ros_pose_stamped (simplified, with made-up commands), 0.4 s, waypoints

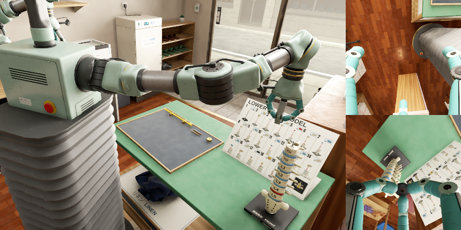R 174 -768 383, 1 1 -100, 98 -20 1, 19, tips 0 -20 133, 14 8 133, -15 8 133. L 344 293 454, 0 0 -100, 0 -100 0, 142, tips 0 82 147, 71 -41 147, -71 -41 147. Base. Camera -592 -663 778, 82 28 -49, 34 -94 3
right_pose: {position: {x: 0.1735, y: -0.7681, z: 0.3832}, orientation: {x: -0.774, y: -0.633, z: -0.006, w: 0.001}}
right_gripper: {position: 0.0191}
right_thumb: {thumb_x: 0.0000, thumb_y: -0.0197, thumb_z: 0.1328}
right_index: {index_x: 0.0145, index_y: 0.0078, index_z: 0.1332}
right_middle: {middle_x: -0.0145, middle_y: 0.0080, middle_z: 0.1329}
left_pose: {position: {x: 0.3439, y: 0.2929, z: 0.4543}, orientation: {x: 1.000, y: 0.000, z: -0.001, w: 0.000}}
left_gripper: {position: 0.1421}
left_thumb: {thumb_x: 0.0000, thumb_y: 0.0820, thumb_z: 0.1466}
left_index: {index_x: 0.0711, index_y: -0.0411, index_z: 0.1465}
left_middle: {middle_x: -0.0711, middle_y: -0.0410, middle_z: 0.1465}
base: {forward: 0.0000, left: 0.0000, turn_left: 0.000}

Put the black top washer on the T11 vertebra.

right_pose: {position: {x: 0.1317, y: -0.8228, z: 0.3655}, orientation: {x: -0.855, y: -0.518, z: -0.002, w: 0.000}}
right_gripper: {position: 0.0044}
right_thumb: {thumb_x: 0.0000, thumb_y: -0.0135, thumb_z: 0.1288}
right_index: {index_x: 0.0049, index_y: 0.0030, index_z: 0.1264}
right_middle: {middle_x: -0.0050, middle_y: 0.0031, middle_z: 0.1261}
left_pose: {position: {x: 0.3440, y: 0.2927, z: 0.4544}, orientation: {x: 1.000, y: 0.000, z: -0.001, w: 0.000}}
